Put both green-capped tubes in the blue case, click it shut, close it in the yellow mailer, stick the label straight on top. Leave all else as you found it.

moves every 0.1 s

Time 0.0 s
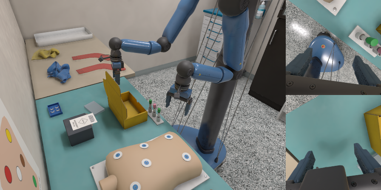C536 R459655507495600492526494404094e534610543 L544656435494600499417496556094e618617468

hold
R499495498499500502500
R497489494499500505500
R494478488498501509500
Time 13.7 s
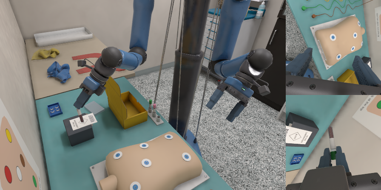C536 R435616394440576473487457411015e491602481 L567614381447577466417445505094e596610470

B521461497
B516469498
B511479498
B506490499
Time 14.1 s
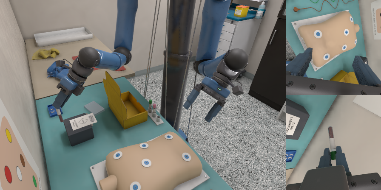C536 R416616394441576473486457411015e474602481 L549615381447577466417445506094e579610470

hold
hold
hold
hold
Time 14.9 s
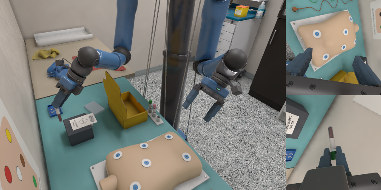C536 R416616395440576473486457411015e473602481 L549614381446577466417445506094e579610469

hold
hold
R497498502500501498500
R491497505501503495500
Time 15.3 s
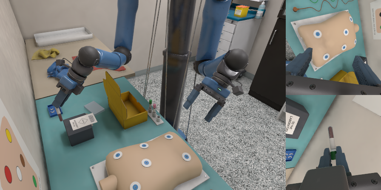C536 R417615395441576473485457411015e473602481 L550615381446577466417445506094e579610469

R483495509501505491500
R476493514501506487500
R472496519499507484500
R471502524497507483500
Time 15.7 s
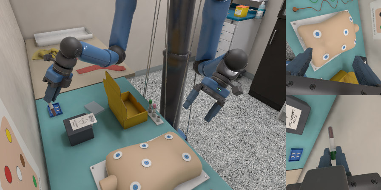C536 R407613400454586479469462413015e465599477 L549615381446577466417445506094e579610469

R471510528495506484500
R472518531493506485500
R475525535492506485500
R479529536491506485500
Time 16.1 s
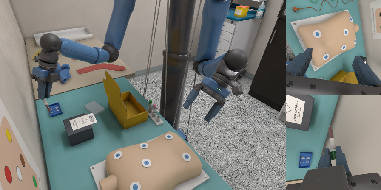C536 R394621414474593473452464420015e457600485 L549614381446577466417445506094e579610469

R483531537492506486500
R485532538493506486500
R486533538494506485500
R486532538495506484500
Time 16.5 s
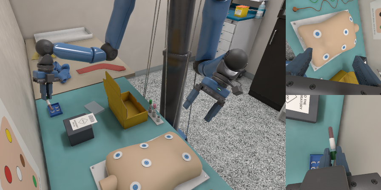C536 R387635431493593464437468429015e454602496 L549614381446577466417445506094e579610469

R484531539496506484500
R481529539498507484500
R478528538500508484500
R476526537501509484500
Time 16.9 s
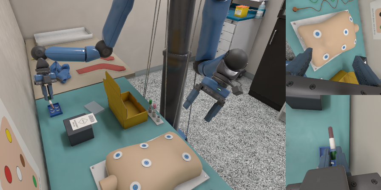C536 R379649448512591460423483438015e445600501 L549614381446577466417445506094e579610469

R478525534501509486500
R481525529502508489500
R488522519502506493500
R495517509502503497500
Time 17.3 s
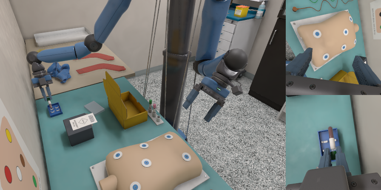C536 R370660460524588459415499448015e432593504 L549614381446577466417445506094e579610469

R499510503
R501504500500500500500
R500500500
hold
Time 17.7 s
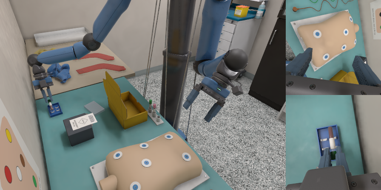C536 R370663461524588460414500448015e431591504 L549615381446577466417445506094e579610469

hold
hold
R500504500
R500509499
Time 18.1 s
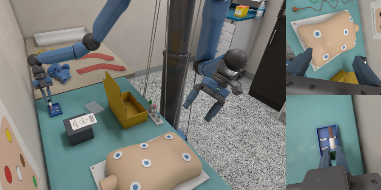C536 R370663461524588460414500448015e431591504 L549614381446577466417445506094e579610469

R500513499
R500515500
R500512500
R499507500500500500510
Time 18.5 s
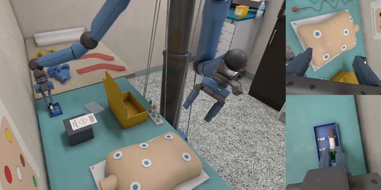C536 R370669461524588460414500448015e428589503 L549614381446577466417445506094e579610469

R500503500500500500506
hold
hold
hold
